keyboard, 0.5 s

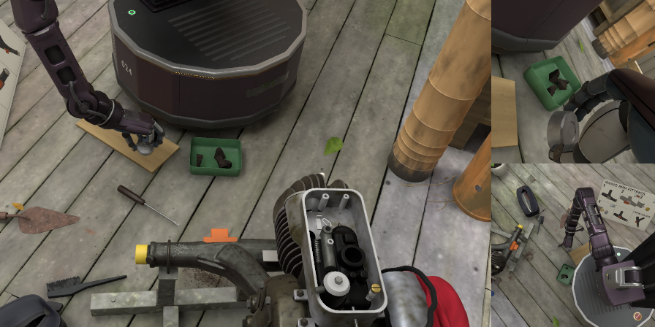R -131 924 815, 18 98 -6, 94 -16 31, 34, tips 13 15 105, 20 61 105, 5 62 105, -8 34 48, -18 35 43. Base. Camera 1041, 8 76 64, 99 -11 0

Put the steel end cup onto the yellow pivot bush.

> a8 r31 s75 i7 e20 j1 x15 ring 0 1 -1
